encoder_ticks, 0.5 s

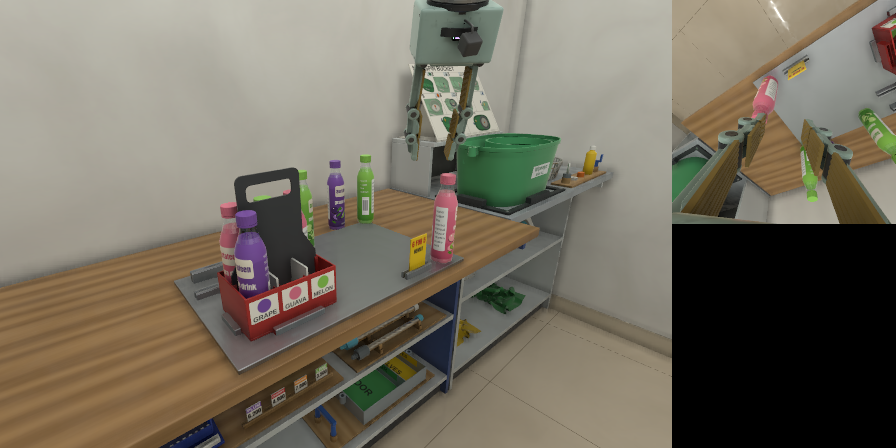R joints 77 34 82 17 48 -46, 312 -897 277, 28 -22 -94, 65 76 1, 56. Torso joints 21. Camera -124 -317 383, 74 -57 -35, -62 -79 -3
2925,2436,2984,2243,2599,1523,56,21

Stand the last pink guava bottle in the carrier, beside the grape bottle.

2925,2488,2914,2213,2587,1607,56,21
